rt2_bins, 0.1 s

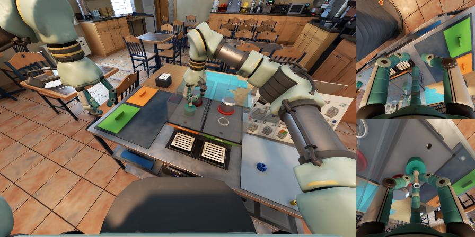R 564 -63 279, 3 4 -100, 28 96 5, 11, tips 0 -11 146, 12 7 146, -12 8 146. L 408 254 364, 1 0 -100, 37 93 0, 30, tips 0 23 147, 20 -11 147, -20 -12 147. Base. Camera 107 1 617, 69 0 -72, 0 -100 0

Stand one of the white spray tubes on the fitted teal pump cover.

0 128 128 128 128 128 128 228 128 127 128 129 129 128 127 129 128 128 128 128 128 128 128 201 128 128 128 128 128 128 128 128 128 128 128 128
